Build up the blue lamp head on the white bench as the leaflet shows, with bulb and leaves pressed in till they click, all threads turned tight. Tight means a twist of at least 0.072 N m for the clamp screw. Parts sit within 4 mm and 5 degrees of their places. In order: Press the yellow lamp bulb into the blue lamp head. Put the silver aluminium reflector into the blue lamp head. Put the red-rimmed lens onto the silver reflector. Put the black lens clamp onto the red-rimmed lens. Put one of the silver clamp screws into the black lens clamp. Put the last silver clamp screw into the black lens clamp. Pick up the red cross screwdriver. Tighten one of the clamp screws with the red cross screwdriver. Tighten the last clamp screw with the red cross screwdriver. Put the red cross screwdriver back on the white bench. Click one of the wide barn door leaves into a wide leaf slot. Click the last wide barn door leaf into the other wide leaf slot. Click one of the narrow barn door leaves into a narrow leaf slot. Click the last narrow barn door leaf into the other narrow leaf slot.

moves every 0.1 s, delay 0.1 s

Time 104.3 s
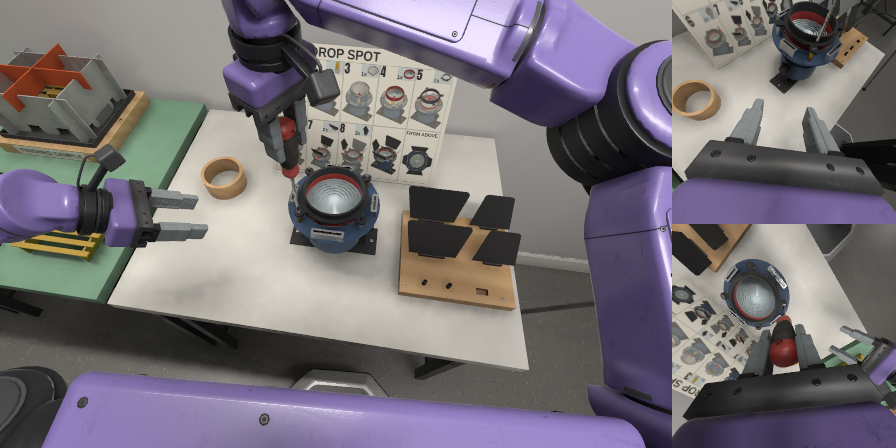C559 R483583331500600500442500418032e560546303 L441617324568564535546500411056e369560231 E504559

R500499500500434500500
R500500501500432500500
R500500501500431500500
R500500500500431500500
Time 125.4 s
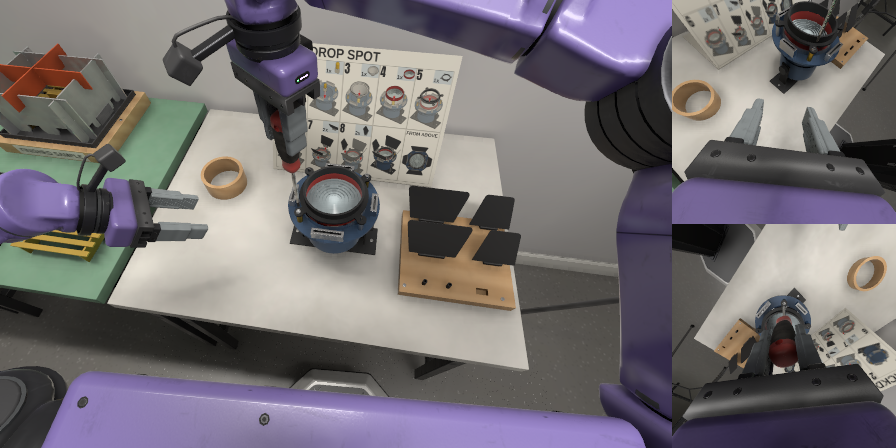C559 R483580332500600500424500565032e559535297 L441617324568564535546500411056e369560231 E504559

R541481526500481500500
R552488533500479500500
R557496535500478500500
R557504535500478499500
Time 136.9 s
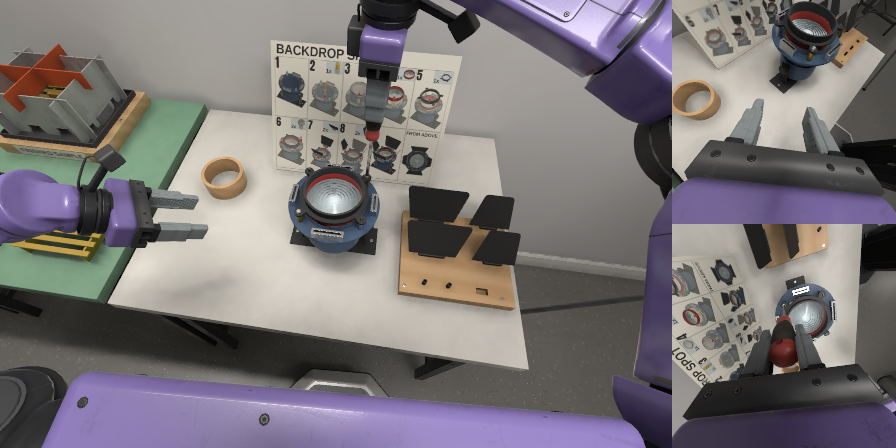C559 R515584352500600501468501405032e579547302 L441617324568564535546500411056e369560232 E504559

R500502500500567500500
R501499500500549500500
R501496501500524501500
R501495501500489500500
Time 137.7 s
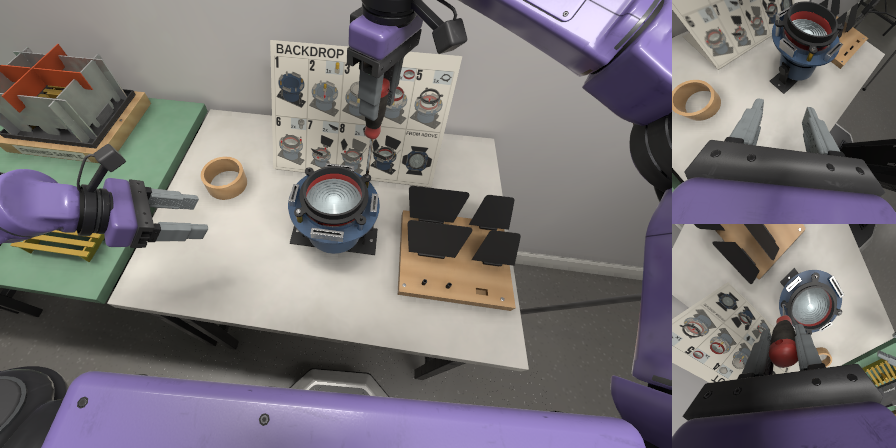C559 R515582352500600500446500416032e579547302 L441617324568564535546500411056e369560232 E504559

R501500501500431500500
R500500500500431500500
R500499500500431500500
R500499500500432500500
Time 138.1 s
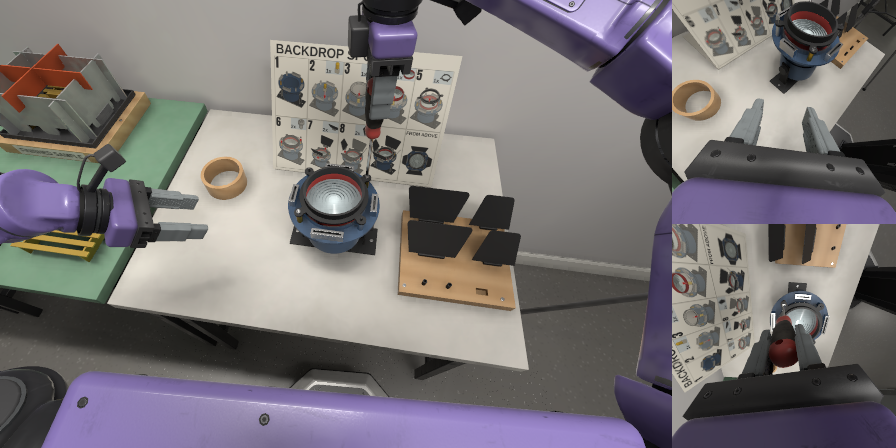C559 R515582352500600500521500402032e579545301 L441617324568564535546500411056e369560231 E504559

R500499500500432500500
R500500500501431500500
R500500500501431500500
R500500500500431500500
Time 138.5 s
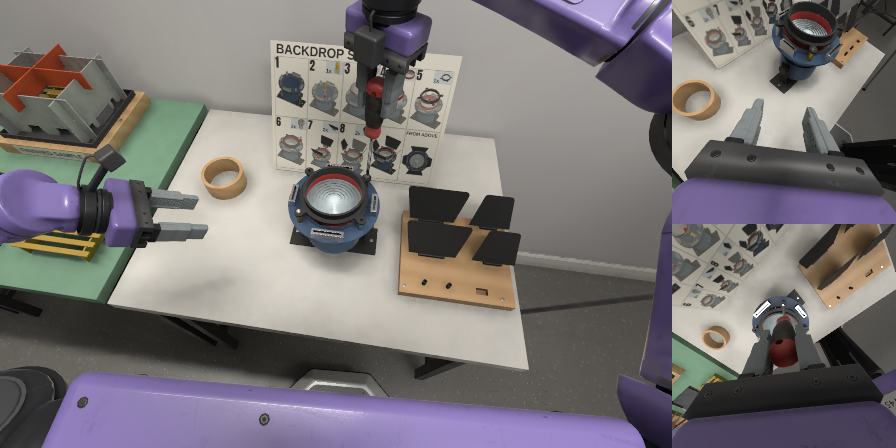C559 R515582352500600500584500445032e578542300 L441617324568564535546500411056e369560231 E504559

R500499500500431500500
R499499500500431500500
R499500500500431500500
R499499500500431500500
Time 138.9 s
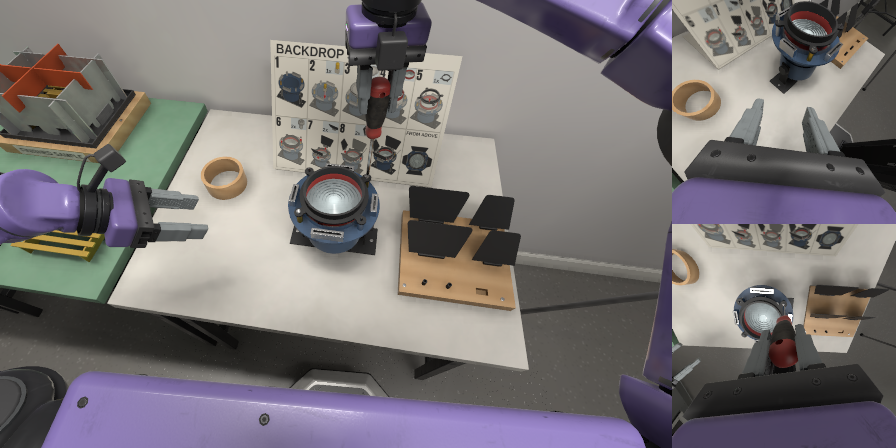C559 R515582352500600500598500520032e578540299 L441617324568564535546500411056e369560231 E504559

R500500500500431500500
R500500499500431500500
R500500499500431500500
R500500499500431500500
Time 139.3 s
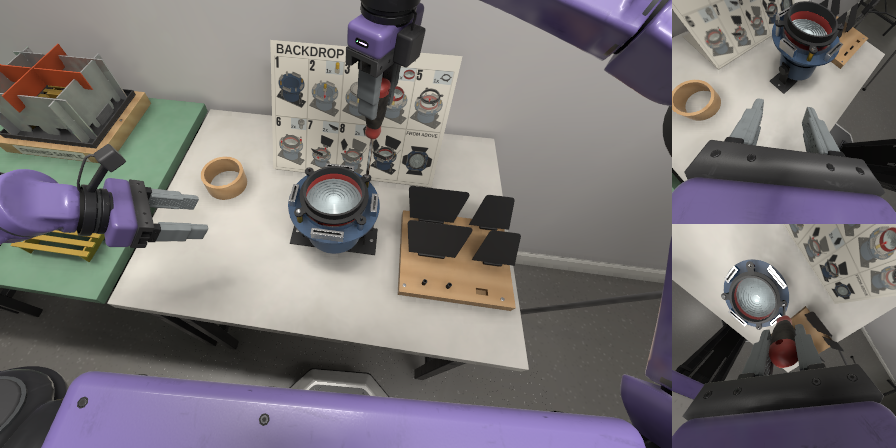C559 R514583352500600500555500584032e578539298 L441617324568564535546500411056e369560231 E504559

R500500499500431500500
R500500499500431500500
R500500500500435500500
R500503500499453500500
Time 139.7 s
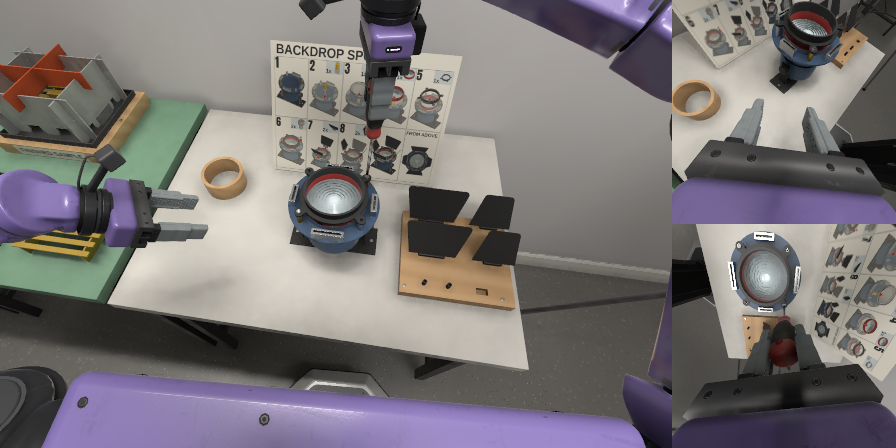C559 R514583352500600500480500598032e578538297 L441617324568564535546500411056e369560231 E504559

R500506500
hold
R500504499500498500500
hold
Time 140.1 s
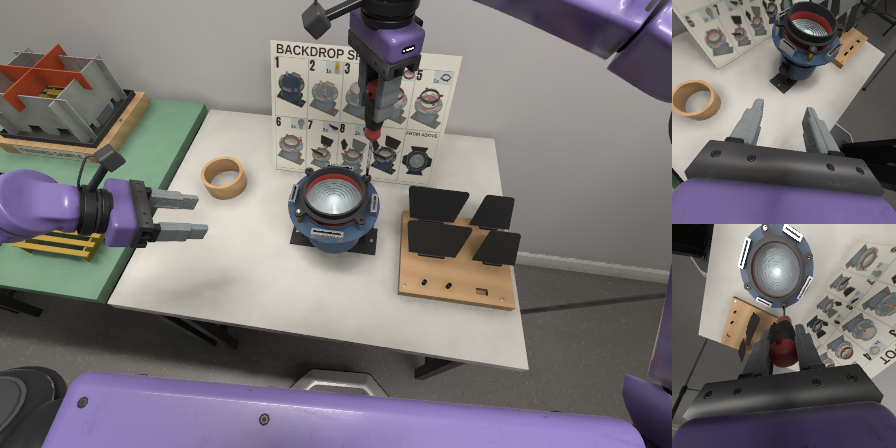C559 R514584352500600500450500587032e577538298 L441617324568564535546500411056e369560232 E504559

hold
hold
hold
R500503501499522500500
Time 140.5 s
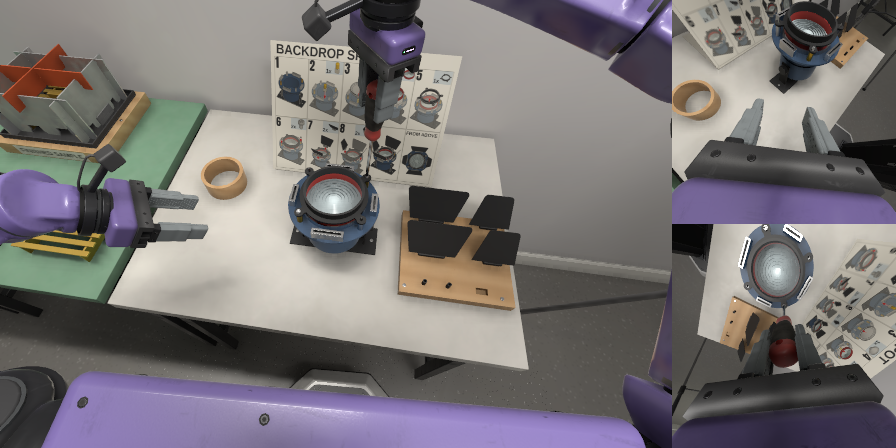C559 R514584352500600500450500586032e578538298 L441617324568564535546500411056e369560232 E504559

R500503501499544500500e501507503
R501503501500562500500
R501503500500568500500
R501503500500569500500
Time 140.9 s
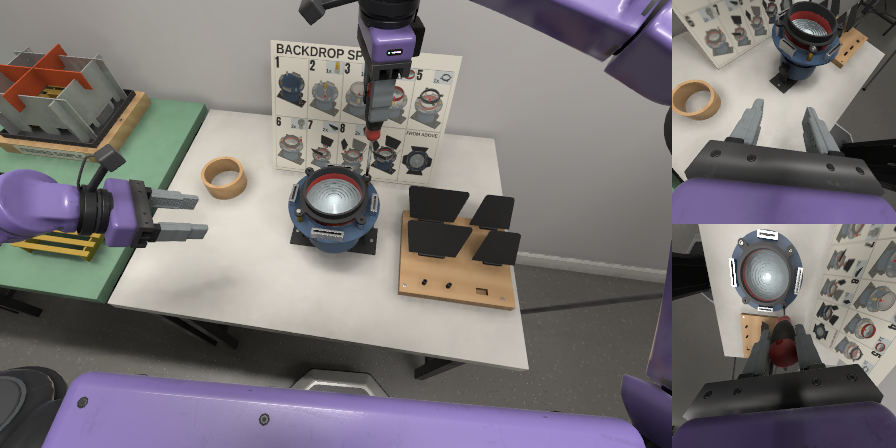C559 R514584352500600500494500600032e578539298 L441617324568564535546500411056e369560232 E504559

R501503501500570500500
R501503501499570500500
R501503501499570500500
R501503500499570500500
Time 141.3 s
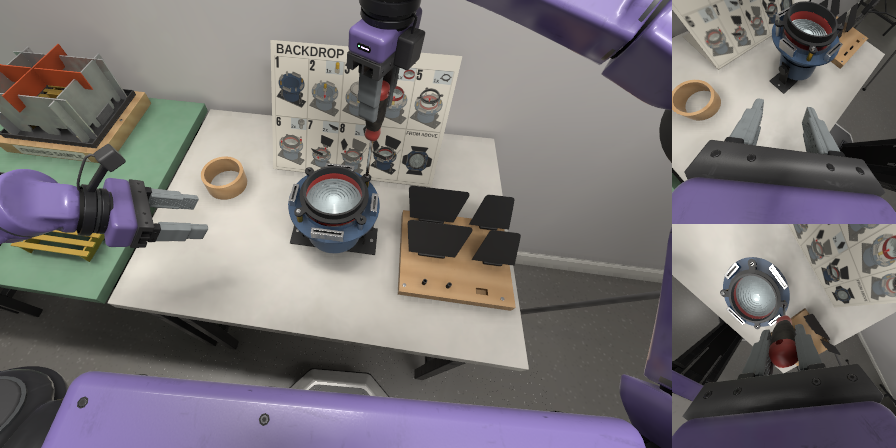C559 R514584353500600500566500575032e578540299 L441617324568564535546500411056e369560232 E504559

R501503500500570500500
R501503500500570500500
R501503500499570500500
R501503500499570500500
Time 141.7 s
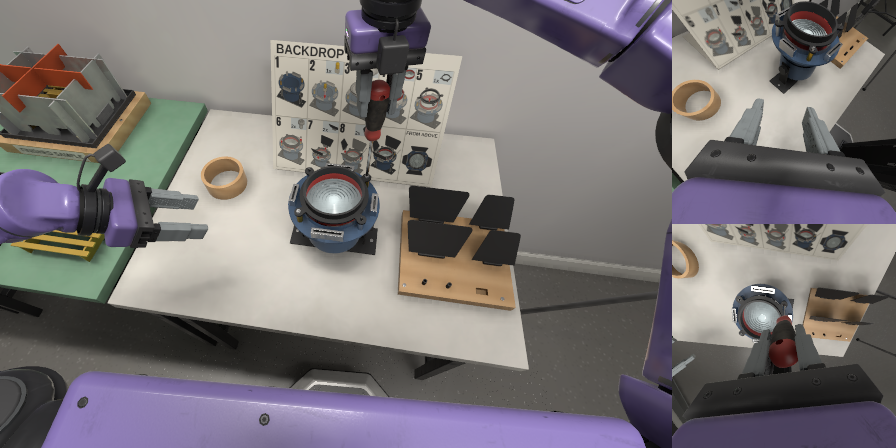C559 R515584353500600501600500507032e579541299 L441617324568564535546500411056e369560232 E504559

R501503500499570500500
R501503500499570500500
R501503500499570500500
R501503500499570500500e502511504
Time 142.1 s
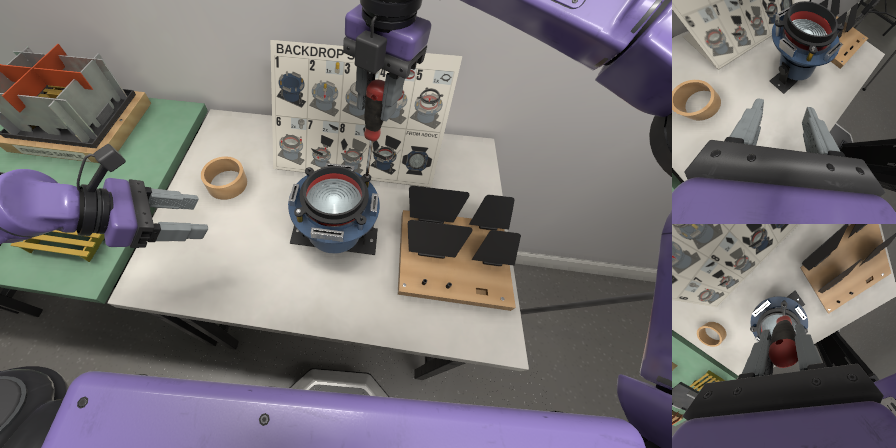C559 R515584353500600500576500435032e579543300 L441617324568564535546500411056e369560232 E504559

R500503500500570500500
R500503500500571500500
R500503500500571500500
R501503500500570501500
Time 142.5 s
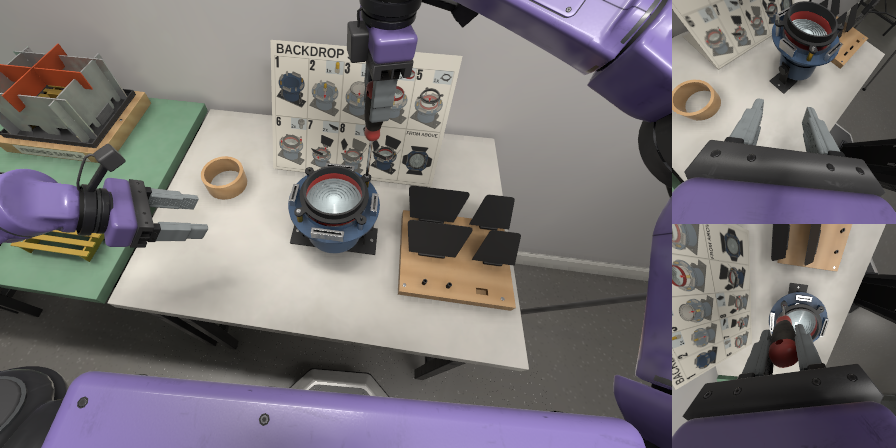C559 R515584352500600500507500400032e579545301 L441617324568564535546500411056e369560232 E504559

R501503500500570501500
R501503500500570501500
R500502500500567500500
R500499500499548500500
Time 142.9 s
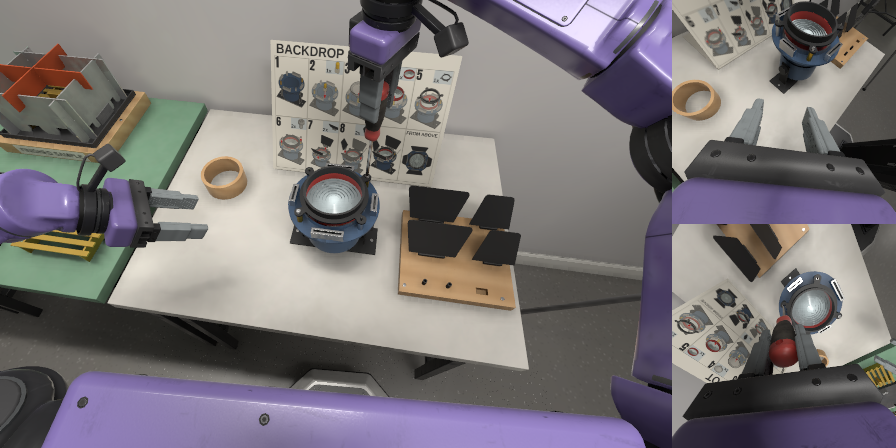C559 R515584352500600501434501424032e580548302 L441617324568564535546500411056e369560232 E504559

R500496501499524500500
R501495501500489500500
R501495500500460500500
R501497499501441500500
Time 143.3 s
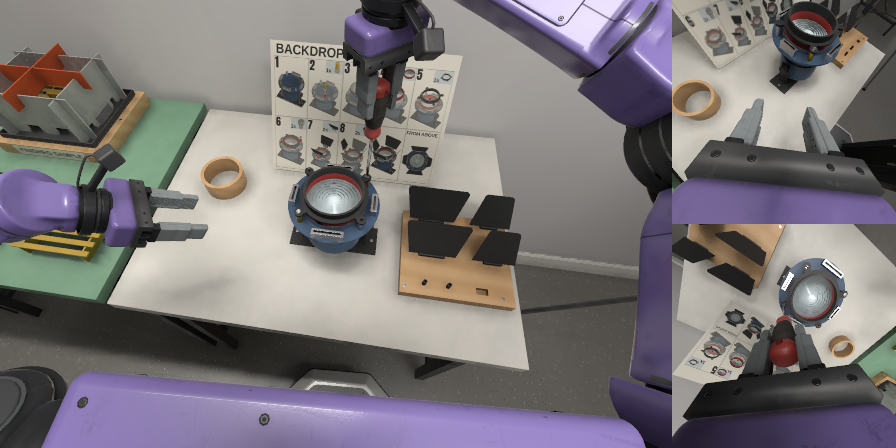C559 R515583352500600500420500440032e579549302 L441617324568564535546500411056e369560231 E504559

R500499500500434500500
R500499501500432500500
R500500501500432500500
R500500500500431500500
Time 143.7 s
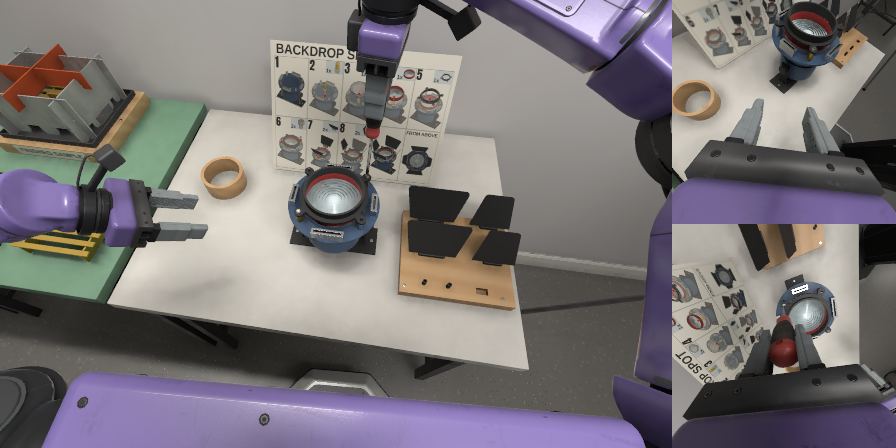C559 R515582352500600500482500402032e579546301 L441617324568564535546500411056e369560231 E504559

R500499500500431500500
R500499500500431500500
R500499500500431500500
R500500500500432500500
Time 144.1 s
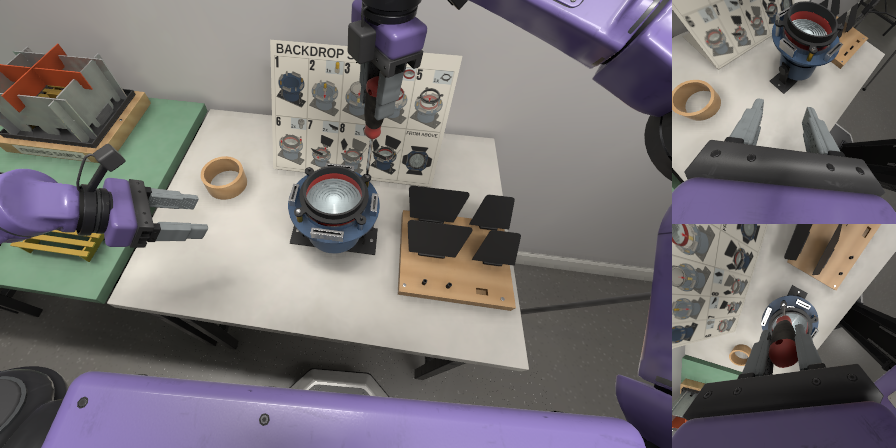C559 R515582352500600500556500417032e578543300 L441617324568564535546500411056e369560231 E504559

R500500500500431500500
R500500500500431500500
R500499500500431501500
R500499500500431501500
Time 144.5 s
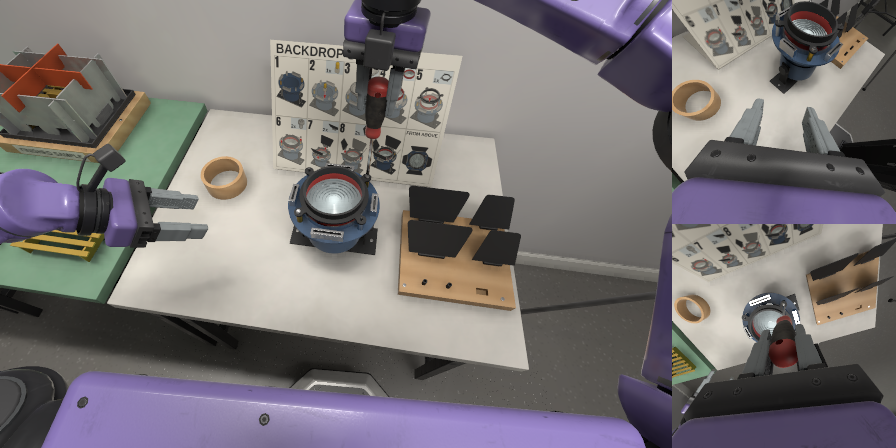C559 R515582352500600500598500482032e578541299 L441617324568564535546500411056e369560231 E504559

R500499500500431500500
R499499500501431500500
R499500500501432500500
R499500499500432500500
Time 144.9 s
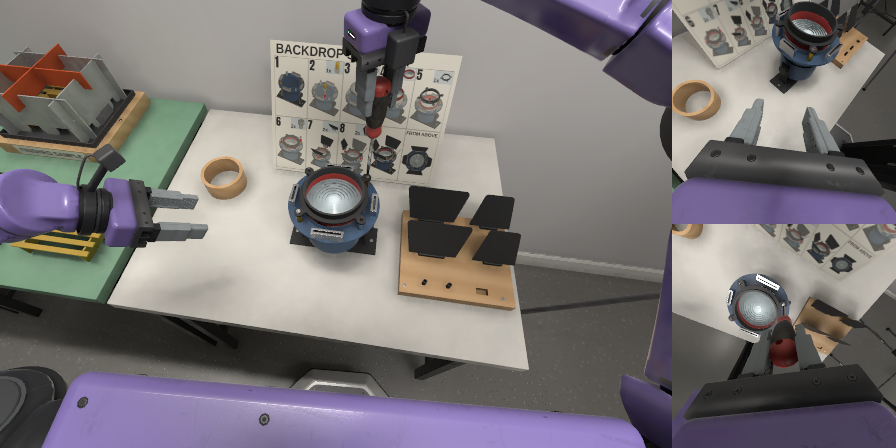C559 R515582353500600500583500556032e578540298 L441617324568564535546500411056e369560231 E504559

R500500499500431500500
R500500499500431500500
R500500499500431500500
R500500499500431500500
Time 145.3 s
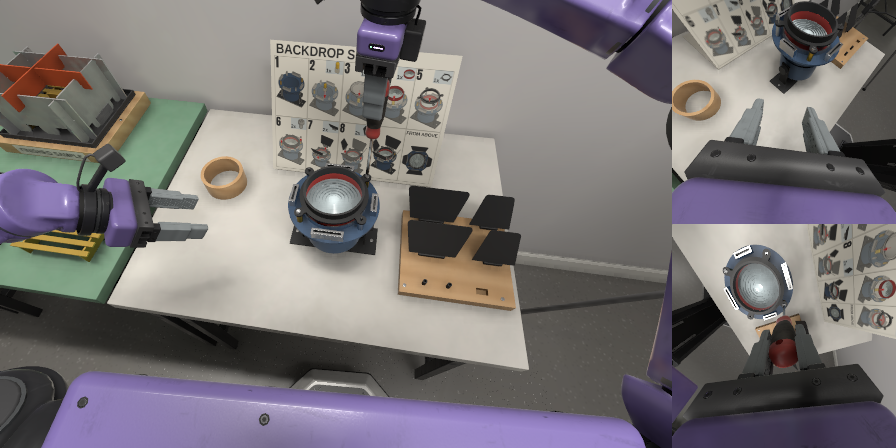C559 R514583352500600500519500598032e577538298 L441617324568564535546500411056e369560231 E504559

R500501499500435500500
R500504500500453500500
R501506500500474500500
R501505500
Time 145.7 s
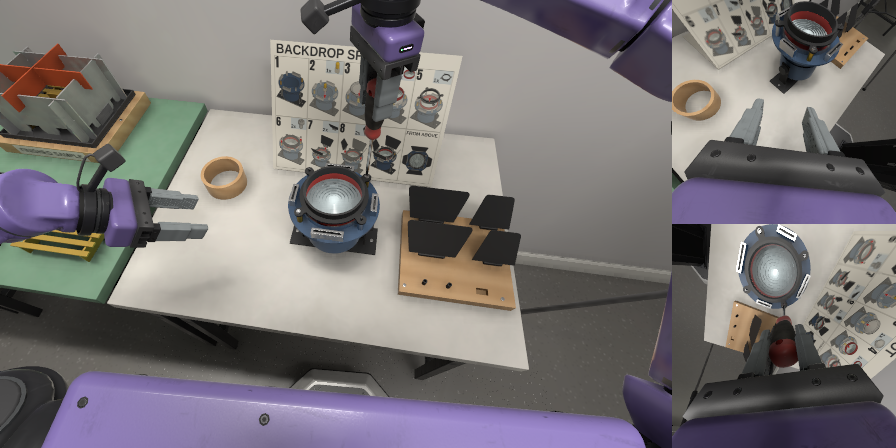C559 R514583352500600500454500589032e577537297 L441617324568564535546500411056e369560231 E504559

hold
hold
R500503500499522500500
R500503501499544500500
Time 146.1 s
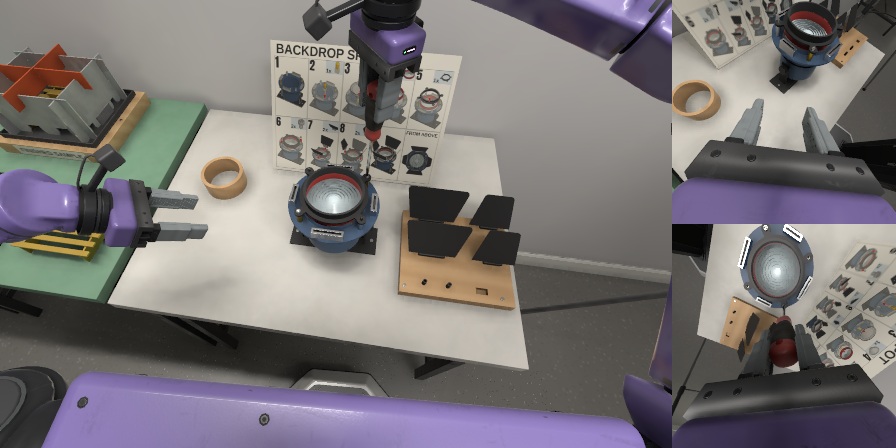C559 R514584352500600500450500587032e578538298 L441617324568564535546500411056e369560232 E504559

R500503501499562500500
R500503500499568500500e501507504
R500503500500570500500
R500503500500570500500
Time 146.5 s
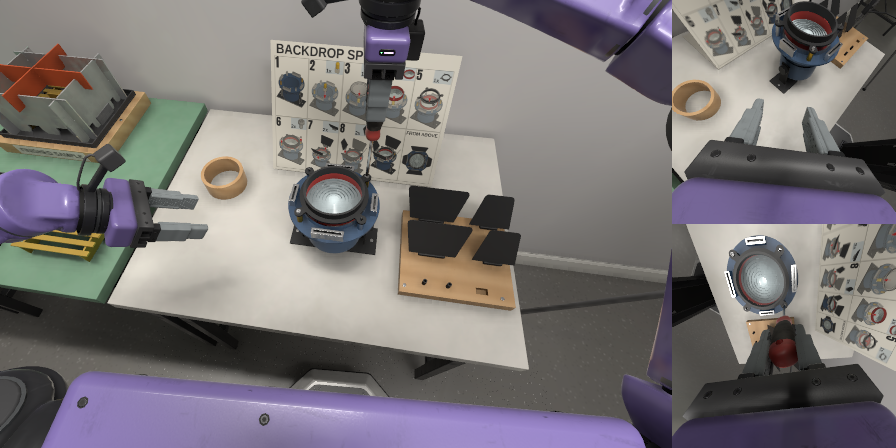C559 R514584352500600500513500599032e578539298 L441617324568564535546500411056e369560232 E504559

R501503501499570500500
R501503501499570500500
R501503501499570500500
R501503500499570500500
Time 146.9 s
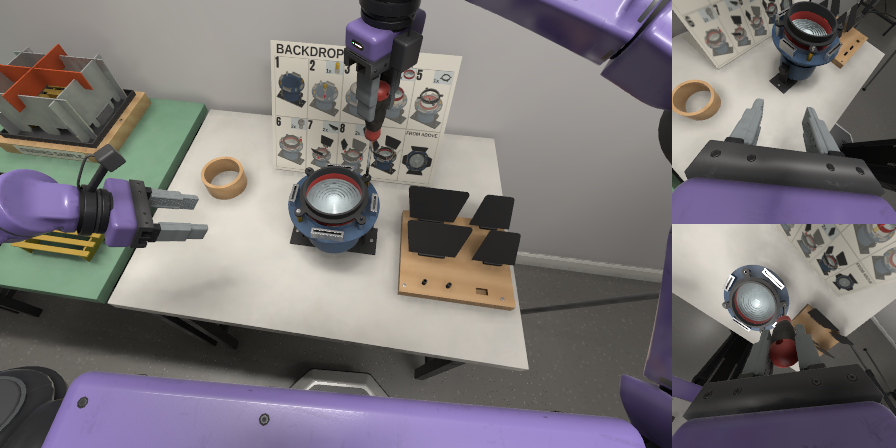C559 R514584353500600500579500561032e578540299 L441617324568564535546500411056e369560232 E504559

R501503500500570500500
R501503500500570500500
R501503500499570500500
R501503500499570500500
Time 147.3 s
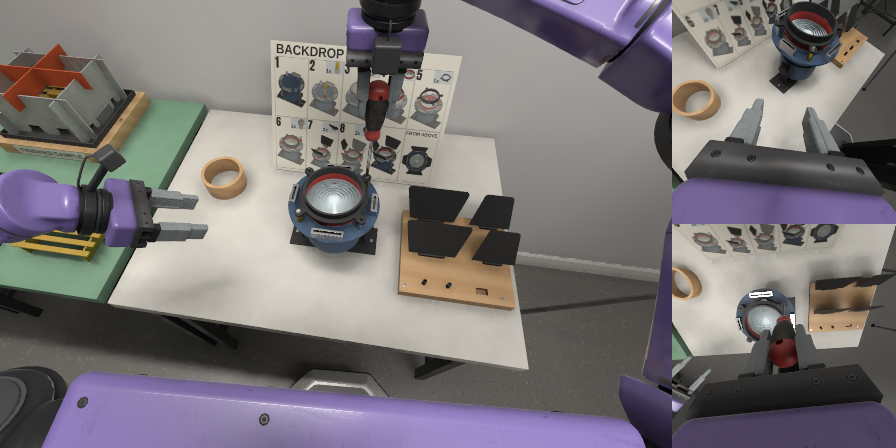C559 R515584353500600500599500487032e579541300 L441617324568564535546500411056e369560232 E504559

R501503500499570500500
R501503500500570500500e502510504
R501503500500570500500
R501503500500571500500
